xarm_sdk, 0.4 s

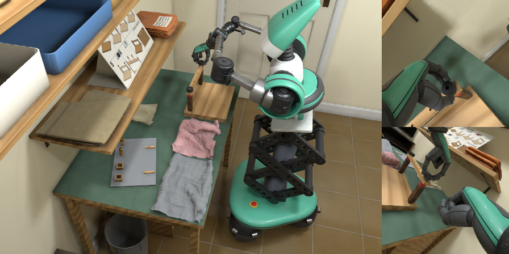R 477 -418 163, 31 41 -86, 53 68 51, 0, tips 35 65 102, 20 42 64, 5 40 64, -10 38 59, -22 37 55. L 503 -247 183, 1 2 -100, -98 20 0, 29, tips 16 -24 124, 24 -68 125, 6 -68 125, -10 -43 56, -22 -42 51. Base. Camera 133 1469 1286, 18 -72 -67, -97 -25 0
right.set_servo_cartesian([477.3, -417.5, 163.1, 149.2, -0.4, 142.4])
right.set_gripper_position(0)
right.move_thumb(35.0, 65.2, 102.0)
right.move_index(20.3, 42.2, 63.8)
right.move_middle(5.3, 40.3, 64.0)
right.move_ring(-9.7, 37.9, 59.2)
right.move_little(-21.6, 37.3, 54.9)
left.set_servo_cartesian([503.2, -246.5, 183.3, -179.8, 1.0, -101.3])
left.set_gripper_position(257)
left.move_thumb(15.5, -24.2, 124.5)
left.move_index(23.8, -68.4, 125.0)
left.move_middle(6.3, -68.1, 125.4)
left.move_ring(-10.0, -42.9, 55.6)
left.move_little(-22.0, -42.2, 51.1)
base.move(0.0, 0.0, 0.0)

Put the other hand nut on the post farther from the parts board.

right.set_servo_cartesian([477.3, -417.4, 163.3, 149.2, -0.4, 142.4])
right.move_thumb(34.8, 65.5, 102.8)
right.move_index(20.3, 42.2, 63.7)
right.move_middle(5.3, 40.3, 63.8)
right.move_ring(-9.5, 37.3, 59.3)
right.move_little(-21.2, 37.1, 55.1)
left.set_servo_cartesian([503.7, -246.7, 179.8, -179.8, 1.0, -101.3])
left.set_gripper_position(125)
left.move_thumb(16.1, -34.4, 122.5)
left.move_index(23.0, -62.8, 124.4)
left.move_middle(6.2, -63.0, 123.3)
left.move_ring(-10.1, -43.1, 55.2)
left.move_little(-21.6, -42.2, 51.1)
base.move(-0.1, 0.0, 0.0)
